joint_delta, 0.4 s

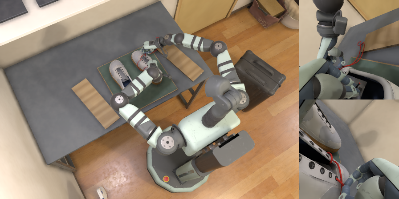R joints 95 23 68 67 21 -17 -83, 649 -35 838, 10 22 -97, 60 77 23, 0, tips 15 34 91, 16 44 92, 6 38 53, -9 36 47. L joints 95 23 88 107 63 33 -36, 517 -13 864, 11 -8 -99, -91 40 -13, 0, tips 11 -35 106, 14 -45 106, 5 -38 54, -8 -36 48. Torso joints 640. Base. Camera -35 455 2260, 26 -23 -94, -52 -85 6

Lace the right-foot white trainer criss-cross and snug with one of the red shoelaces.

R500501500503500502501501t501508495i502493496m500499501r500500500 L520498509490512476503501t502488496i502510497m500500500r500500500 B500500500
